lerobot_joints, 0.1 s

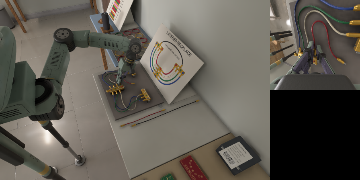R joints -73 105 97 99 65 104 64, 592 205 846, -44 -1 -90, 90 3 -44, 7. Torso joints 609. Base. Camera 441 -496 1593, 21 61 -77, 94 -35 -2
{"j1.pos": -73.2, "j2.pos": 104.9, "j3.pos": 97.0, "j4.pos": 99.4, "j5.pos": 64.8, "j6.pos": 104.3, "j7.pos": 63.6, "grip.pos": 6, "t1.pos": 608.6, "forward.pos": 0.0, "left.pos": 0.0, "turn_left.pos": 0.0}

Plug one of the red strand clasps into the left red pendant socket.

{"j1.pos": -73.1, "j2.pos": 104.9, "j3.pos": 96.9, "j4.pos": 99.7, "j5.pos": 64.6, "j6.pos": 104.2, "j7.pos": 63.1, "grip.pos": 0, "t1.pos": 608.6, "forward.pos": 0.0, "left.pos": 0.1, "turn_left.pos": 0.0}
